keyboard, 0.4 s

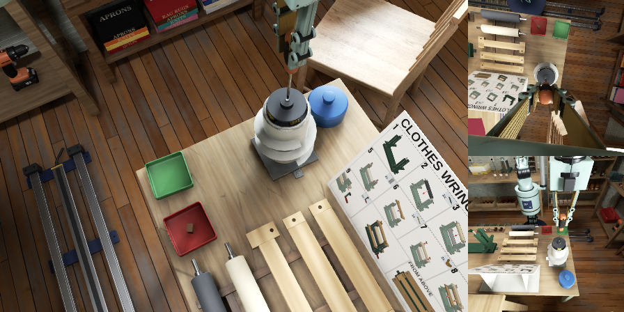R 54 597 478, 0 100 0, -41 0 91, 31. Camera 1034, -8 91 41, 100 8 0

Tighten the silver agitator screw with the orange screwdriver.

> a1 w1 q35 x31
